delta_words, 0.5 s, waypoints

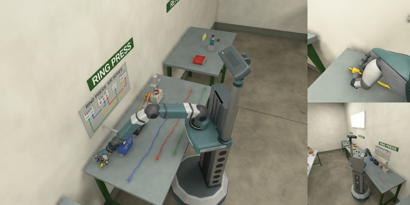R -482 1458 879, -13 87 -48, -91 9 41, 14, tips 17 26 106, 17 68 108, 6 43 75. Base. Camera 1473, -5 70 72, 100 7 0

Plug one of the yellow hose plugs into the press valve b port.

R left 3 down 22 near 6 tipaway 0 open 1t500500501i501501499m500500500 B500500500
